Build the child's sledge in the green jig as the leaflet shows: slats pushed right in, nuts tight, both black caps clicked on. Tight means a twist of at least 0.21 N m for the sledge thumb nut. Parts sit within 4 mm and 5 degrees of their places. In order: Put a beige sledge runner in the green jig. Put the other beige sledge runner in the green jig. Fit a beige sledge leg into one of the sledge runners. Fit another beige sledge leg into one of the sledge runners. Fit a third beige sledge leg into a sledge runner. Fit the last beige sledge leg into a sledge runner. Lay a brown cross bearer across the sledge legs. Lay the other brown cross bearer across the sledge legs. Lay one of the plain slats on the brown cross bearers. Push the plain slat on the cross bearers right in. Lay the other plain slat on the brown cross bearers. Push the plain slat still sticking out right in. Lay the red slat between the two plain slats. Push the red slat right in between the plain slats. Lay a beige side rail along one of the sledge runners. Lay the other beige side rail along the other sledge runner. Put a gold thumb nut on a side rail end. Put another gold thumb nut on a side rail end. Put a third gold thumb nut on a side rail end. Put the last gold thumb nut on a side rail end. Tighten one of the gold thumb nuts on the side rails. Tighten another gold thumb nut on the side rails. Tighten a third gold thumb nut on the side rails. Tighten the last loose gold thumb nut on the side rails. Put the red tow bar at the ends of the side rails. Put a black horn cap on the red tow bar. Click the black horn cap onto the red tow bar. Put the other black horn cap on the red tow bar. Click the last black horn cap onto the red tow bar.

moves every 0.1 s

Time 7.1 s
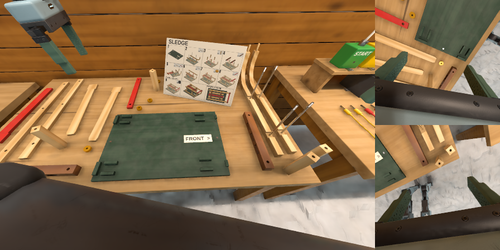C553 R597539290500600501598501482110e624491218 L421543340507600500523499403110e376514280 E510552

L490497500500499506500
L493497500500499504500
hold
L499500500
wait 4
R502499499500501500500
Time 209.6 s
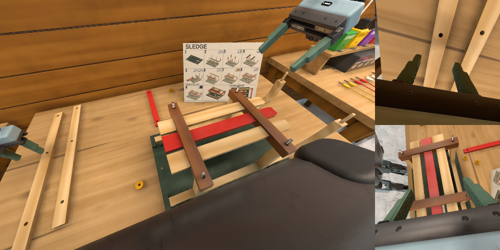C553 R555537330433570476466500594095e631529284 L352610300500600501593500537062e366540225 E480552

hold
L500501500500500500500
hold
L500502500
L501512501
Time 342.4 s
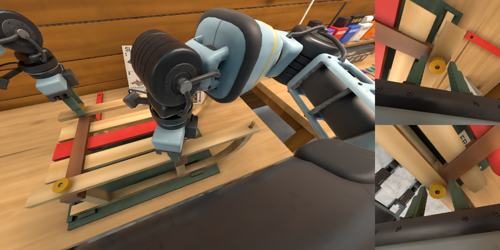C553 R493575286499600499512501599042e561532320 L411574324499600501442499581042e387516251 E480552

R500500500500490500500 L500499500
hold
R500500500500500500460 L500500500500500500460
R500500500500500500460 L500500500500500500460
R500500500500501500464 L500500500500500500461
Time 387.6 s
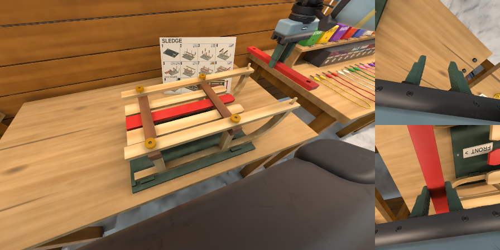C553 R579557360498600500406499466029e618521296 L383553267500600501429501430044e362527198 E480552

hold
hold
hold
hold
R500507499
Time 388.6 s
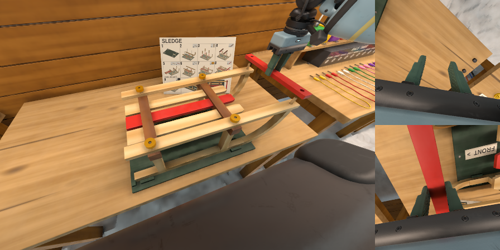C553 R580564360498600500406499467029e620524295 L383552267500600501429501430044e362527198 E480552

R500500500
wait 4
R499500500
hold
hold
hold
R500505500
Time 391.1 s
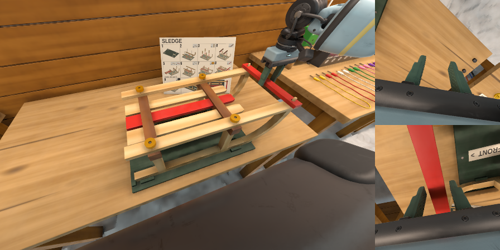C553 R580575360499600500406499467052e621527295 L383552267500600501429501430044e362527198 E480552

R500500500
hold
hold
R499487498 L495504499500499500506
R497474495 L489510499500497500500
R490471482 L479518498500495500500
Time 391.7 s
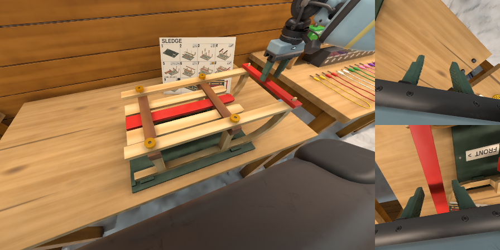C553 R579569359498600500406499467054e621526295 L381555267500600501430501428050e361528197 E480552

R484475468e508491489 L470525497500493500500
R481478460 L464530496500491500500
R479479458 L462532496500491500500
R479481460 L462533497500491500500
R482483465 L463533497500491500500
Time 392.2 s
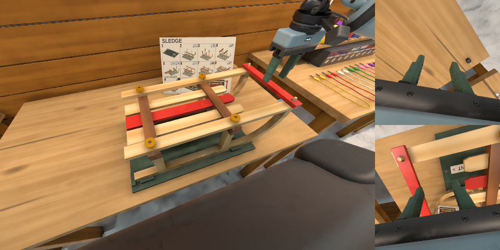C553 R568556337499600501406499467054e625523290 L360573265500600501444501417050e361535190 E480552

R487488474 L463532496500491501500
R492493483 L462532496501490501500
R496497492 L462532497501490500500
L462532497500491500500
L463533497500491501500e499503505
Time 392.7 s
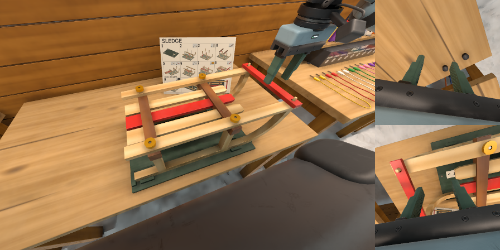C553 R565553330499600500406499467054e625522289 L338591263500600501460501408050e361539188 E480552

L463533497500491501500e499502509
R500500500 L462532497500491501500
L463532497500491500500
L464530497501491500500
L468527498501492501500
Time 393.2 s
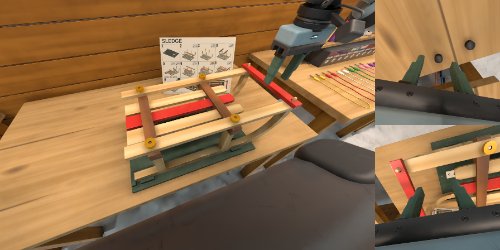C553 R564553331499600500406499467054e625522289 L318608261500600501476501403050e361542196 E480552

L477520499500494501500
L486512500500496500500
L494505500
L499502500
L500500500
hold
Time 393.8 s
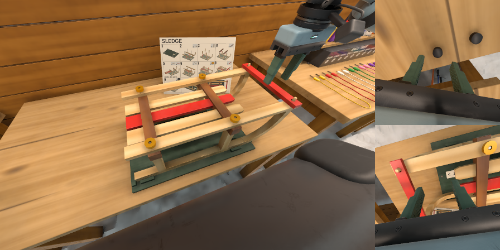C553 R564553331499600500406499467054e625522289 L312613261500600501481501402050e361545202 E480552

L500501500
L500511500
L501520500
L501522500
L500520501
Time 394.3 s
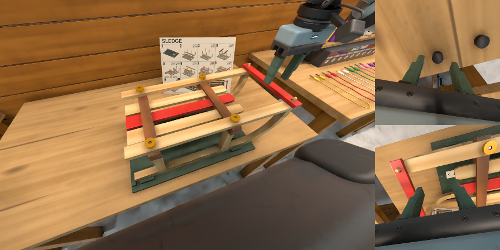C553 R564553331499600500406499467054e625522289 L313621260500600501481501402050e361547203 E480552

L500519500
L500517500
L500510500
L500503500
hold
L500500500500500501460
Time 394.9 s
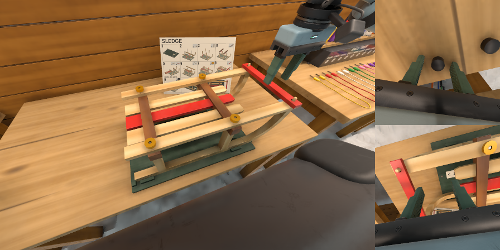C553 R564553331499600500406499467054e625522289 L312627261499600501481501402050e362550205 E480552

L500500500500500501460
L500500500500500500460
L500500500500500500469
hold
hold
hold
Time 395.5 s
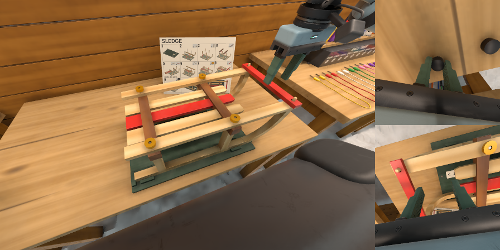C553 R564553331499600500406499467054e625522289 L312627261499600501481501402023e362550205 E480552

hold
L506486503
L514473507
L528471514e498485489
L540477520e499487492
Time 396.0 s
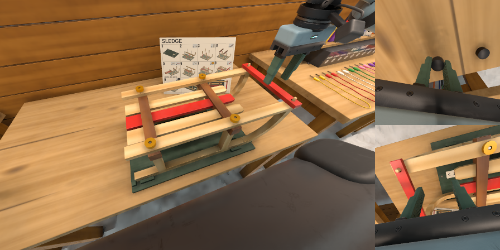C553 R564553331499600500406499467054e625522289 L322617265498600501481501402023e361545201 E480552

L545479522
L545479522
L545478523
L545478523
L545479523
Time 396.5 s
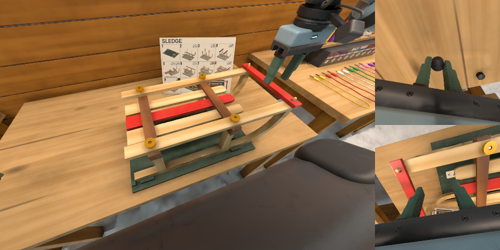C553 R564553331499600500406499467054e625522289 L347605278498600501481501402023e361542201 E480552

L544479522e501491516
L544479522
L544478522
L544478523
L545479523
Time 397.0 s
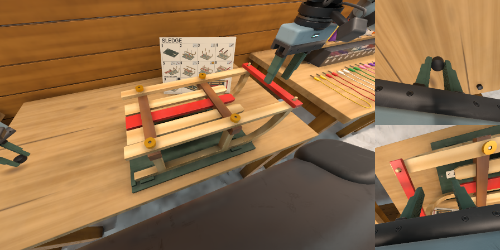C553 R565553330499600500406499467054e625521289 L372592290499600501481501402023e362537211 E480552

L545480522
L544479522e509488529
L544478523e512485532
L544479523
L545479523
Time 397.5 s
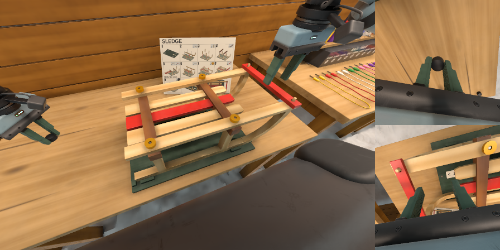C553 R564553331499600500406499467054e625522289 L397582302499600501481501402023e368531228 E480552

L545479522
L545478522
L544478522
L544479523e527485532
L544479523e530483531
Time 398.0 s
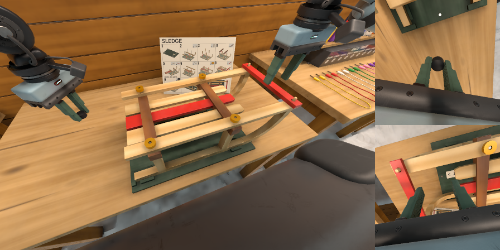C553 R565553330499600500406499467054e625521289 L422569315499600501481501402023e381524247 E480552

L544478522
L544478522
L543480522
L540481520
L530486515
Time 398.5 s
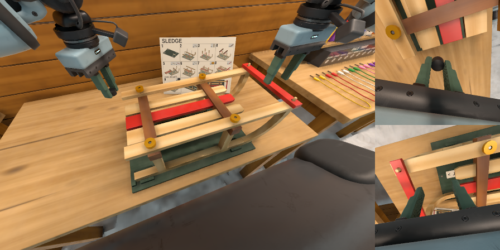C553 R564553331499600500406499467054e625522289 L445558326499600501481501402023e400517262 E480552

L518491509
L507496504
L502499501
hold
hold
hold
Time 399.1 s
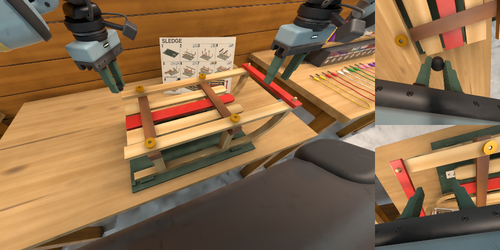C553 R564553331499600500406499467054e625522289 L448556327500600501481501402023e405516265 E480552

B503497496
B507493489
L501501502500499501500 B511487482
B515482475
B518477468
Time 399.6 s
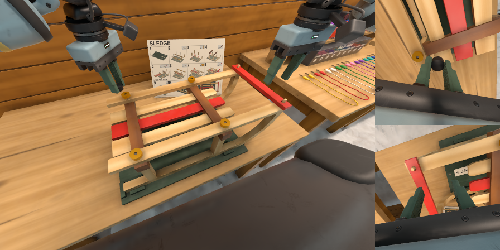C553 R565553331499600500406499467054e626522289 L448556328499600501482501402023e406516265 E480552

B522472462
B525469458
B527467453
B528465451
B528463449
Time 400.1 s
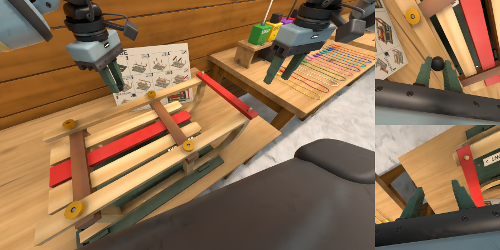C553 R565553330499600500406499467054e623522289 L448556328499600501482501402023e403516260 E480552

B528463449
B529463449
B528465451
B526467454
B524470458
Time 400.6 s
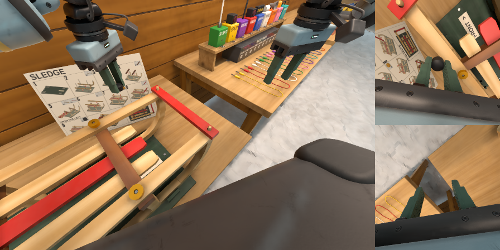C553 R564553330499600500406499467054e623522289 L448556327499600501482501402023e404516261 E480552

B521473463
B518478468
B515482475
B511487482
B506493490
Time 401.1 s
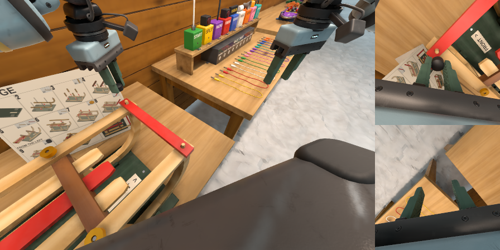C553 R564553330498600500406498467054e624522289 L448556327499600501482501402023e405516263 E480552

hold
hold
hold
hold
hold
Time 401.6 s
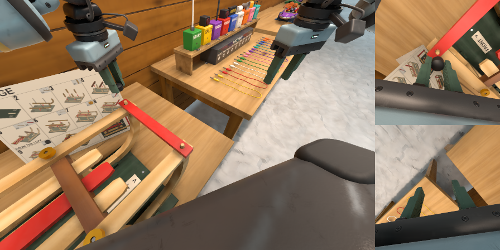C553 R564553331499600500406499467054e625522289 L448556328499600501482501402023e406516265 E480552

L500507500
L499514499500500499500
L499517500
L499515500500500499500
L500509500
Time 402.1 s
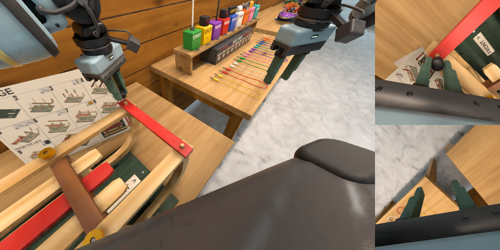C553 R564553331499600500406499467054e625522289 L448563327500600501482501402023e404520265 E480552

L500502500
hold
hold
L499506500
L499512500500500499500
L500511500
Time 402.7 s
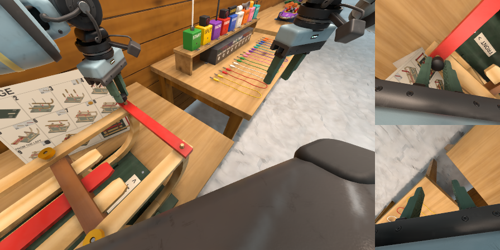C553 R564553331499600500406499467054e625522289 L448565327500600501482501402023e403521265 E480552

L500507500
L500505500
L500505500
hold
hold
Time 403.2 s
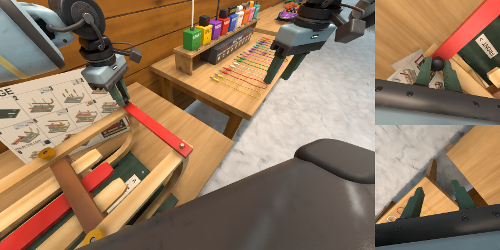C553 R564553331499600500406499467054e625522289 L448569327501600501482501402023e402523265 E480552

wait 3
L499500500
hold
hold
L499503500
L499505500499500499514
L499505500
L499502500500500500500
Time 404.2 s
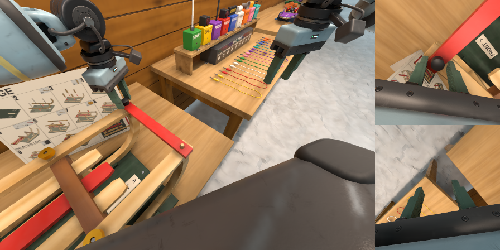C553 R564553331499600500406499467054e625522289 L447571328502600500482501402037e402524265 E480552

hold
L501498499
L501491499500500501500
L501484500500500502500
L501487500
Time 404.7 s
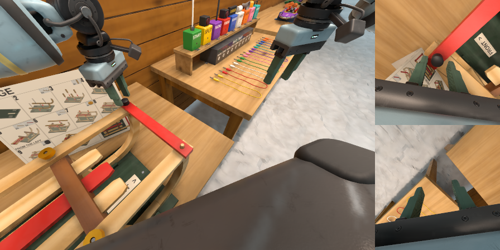C553 R564553331499600500406499467054e625522289 L448567327500600501482501402037e403522265 E480552

hold
L500500500
L500501500500500500463
hold
L500500500
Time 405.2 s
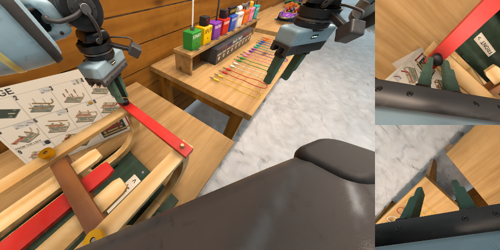C553 R564553331499600500406499467054e625522289 L448566327500600501482501402011e403521265 E480552

hold
hold
hold
hold
L500505500
L500510500
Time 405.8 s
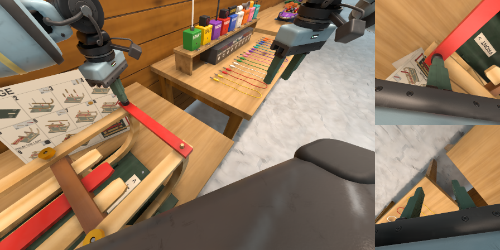C553 R564553331499600500406499467054e625522289 L448567327500600501482501402000e403522265 E480552

L500510500
L500514500
L500518500
L500520500
hold
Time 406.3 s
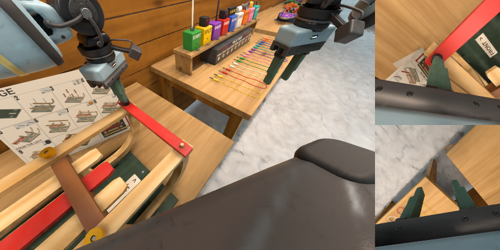C553 R564553331499600500406499467054e625522290 L448567328500600502482502402000e402522266 E480552

hold
L500514500
L500508500
L500503500
L500497500499500500537
L500496500
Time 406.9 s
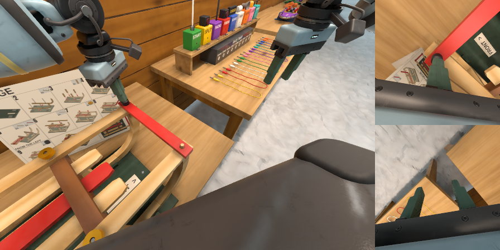C553 R565553330499600500406499467054e625522289 L448566327500600500482500402000e403522265 E480552

hold
hold
hold
hold
L500502500
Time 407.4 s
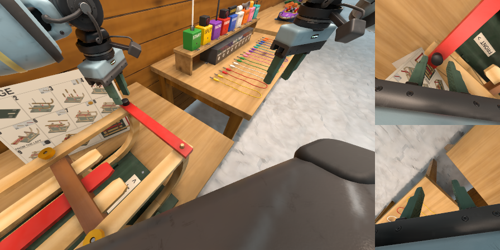C553 R564553331499600500406499467054e625522289 L448566327500600500482500402037e403521265 E480552

L500509500
L500515500
L500512500
hold
hold
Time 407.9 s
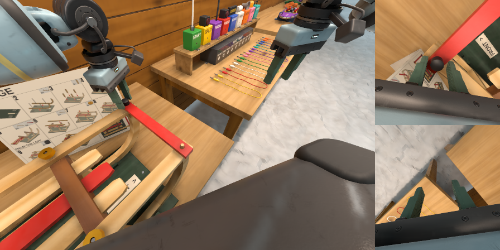C553 R564553331499600500406499467054e625522289 L448570327500600500482500402037e402524265 E480552

L500500500500500500463
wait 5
L500498499
L500497499
hold
hold
L500498499
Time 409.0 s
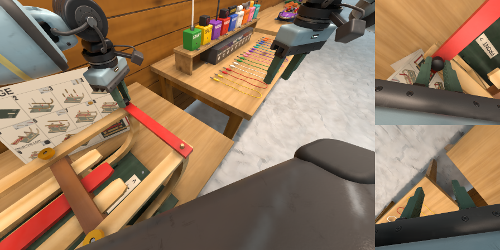C553 R564553330499600500406499467054e625522289 L448570327500600501482501402023e402524265 E480552

L500499499500500500515
L500500499
hold
L500500500
hold
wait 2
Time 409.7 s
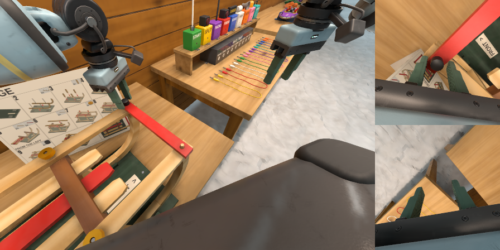C553 R564553331499600500406499467054e625522289 L448570327500600501482501402038e402524265 E480552

L496489499500500500512
L489480497
L473488492e483492487
L458502487e470499478
L451508485
